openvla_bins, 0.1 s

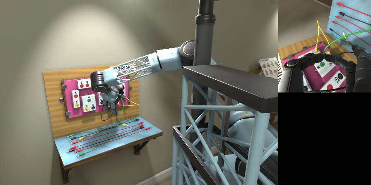R -128 39 1182, 26 34 91, -48 86 -19, 4, tips 0 -16 159, 30 94 176, 0 11 161, -30 95 176. Base. Camera 1342, -1 -96 -29

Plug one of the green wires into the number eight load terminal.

127 127 130 128 128 128 0 128 128 128 128 128 128 128 128 128 128 128 128 128 128 128
